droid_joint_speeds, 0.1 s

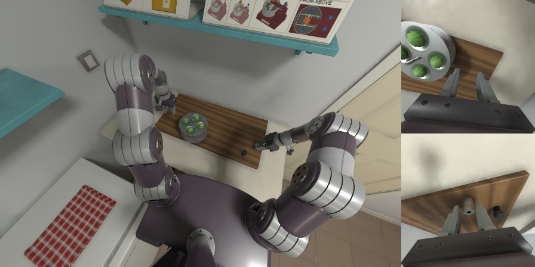R joints 16 33 41 78 46 41 -135, 471 -201 54, 9 46 -88, -98 18 -1, 36. L joints 23 19 21 93 3 43 -25, 452 346 195, 8 0 -100, 1 100 0, 40. Torso joints 787. Base. Head 18 57. Camera 10 21 770, 51 16 -84, 30 -95 0

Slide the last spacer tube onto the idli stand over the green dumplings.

[-0.02, 0.06, 0.03, -0.04, 0.04, -0.03, -0.03, 0.65, 0.00, 0.00, 0.00, 0.00, 0.00, 0.00, 0.00, 0.58, 0.000, 0.000, 0.000, 0.00, 0.00, 0.00]
